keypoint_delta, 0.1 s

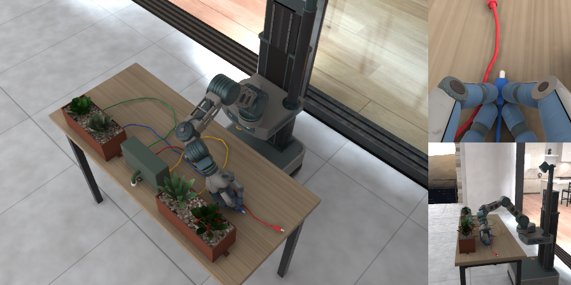R 70 1391 811, 55 73 -41, -84 48 -25, 14, tips 0 -16 158, 17 0 158, 0 17 157, -17 0 158. Camera 1415, -1 78 62, 100 1 0

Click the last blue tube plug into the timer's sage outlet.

R500500500492505498509496503t500506500i495500500m500495500r505500500
